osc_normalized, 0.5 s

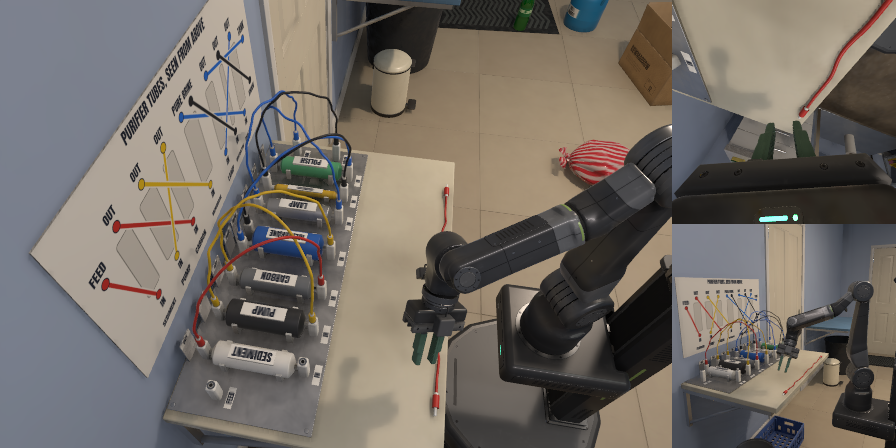R 404 229 100, 5 56 -83, -90 -33 -28, 25. Base. Camera 517 608 999, 11 -60 -79, -99 -17 0

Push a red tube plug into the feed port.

[-0.198, 0.229, -0.129, 0.219, 0.365, -0.356, 0.55, 0.000, 0.000, 0.000]
